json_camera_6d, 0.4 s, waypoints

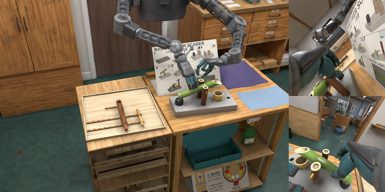R 269 -67 1610, 33 78 53, 16 51 -85, 48, tips 15 15 124, 21 78 126, 4 78 125, -13 79 121. L 328 -126 1703, -54 80 25, 82 44 37, 20, tips 15 -29 125, 23 -65 126, 6 -64 126, -10 -40 66. Base. Camera 1786, -2 -81 -58
{"right": {"position": [0.269, -0.067, 1.610], "rotation": [0.930, -0.365, -0.039, 0.164, 0.509, -0.845], "gripper": 0.048, "thumb": [0.015, 0.015, 0.124], "index": [0.021, 0.078, 0.126], "middle": [0.004, 0.078, 0.125], "ring": [-0.013, 0.079, 0.121]}, "left": {"position": [0.328, -0.126, 1.703], "rotation": [-0.184, -0.403, 0.897, 0.820, 0.441, 0.366], "gripper": 0.020, "thumb": [0.015, -0.029, 0.125], "index": [0.023, -0.065, 0.126], "middle": [0.006, -0.064, 0.126], "ring": [-0.010, -0.040, 0.066]}, "base": [0.000, 0.000, 0.000]}

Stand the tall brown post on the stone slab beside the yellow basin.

{"right": {"position": [0.265, -0.149, 1.550], "rotation": [0.930, -0.365, -0.038, 0.165, 0.510, -0.844], "gripper": 0.048, "thumb": [0.015, 0.015, 0.124], "index": [0.021, 0.078, 0.126], "middle": [0.004, 0.078, 0.125], "ring": [-0.013, 0.079, 0.121]}, "left": {"position": [0.326, -0.190, 1.666], "rotation": [-0.182, -0.404, 0.896, 0.818, 0.443, 0.366], "gripper": 0.021, "thumb": [0.015, -0.029, 0.125], "index": [0.023, -0.064, 0.126], "middle": [0.006, -0.064, 0.126], "ring": [-0.010, -0.040, 0.066]}, "base": [0.000, 0.000, 0.000]}
